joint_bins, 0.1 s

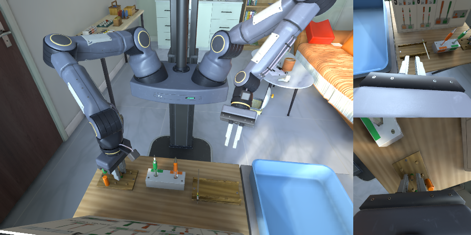R joints 25 71 47 80 105 -68 -24, 556 -155 809, 0 0 -100, 94 -35 0, 20. L joints 41 37 30 135 2 -33 129, 470 211 907, 74 -21 -64, -27 -96 0, 15. Torso joints 542. Base. Camera 968 84 1401, -78 -8 -62, -11 99 0

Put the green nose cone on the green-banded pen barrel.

128 128 128 128 128 128 128 17 128 128 128 128 128 128 128 36 128 128 128 128
